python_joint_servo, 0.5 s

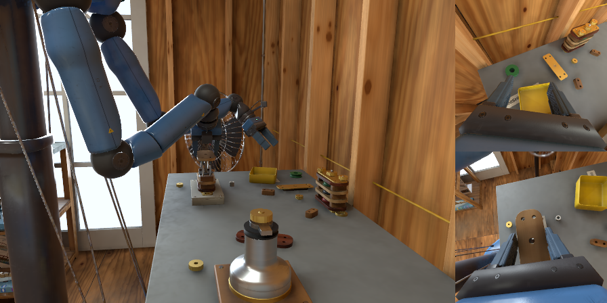R joints -34 7 115 28 -99 135, 387 122 1008, 1 57 -82, 100 -1 0, 57. L joints 20 20 89 38 -82 126, 652 281 997, 58 -43 -69, -61 -79 -2, 70. Torso joints 747. Base. Camera 312 -972 1227, 13 97 -20, 99 -14 0
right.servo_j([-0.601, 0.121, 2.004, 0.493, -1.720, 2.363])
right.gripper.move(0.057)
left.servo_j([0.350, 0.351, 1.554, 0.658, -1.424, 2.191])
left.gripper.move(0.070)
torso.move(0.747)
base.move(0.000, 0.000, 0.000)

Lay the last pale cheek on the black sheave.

right.servo_j([-0.598, 0.093, 1.956, 0.490, -1.655, 2.324])
right.gripper.move(0.047)
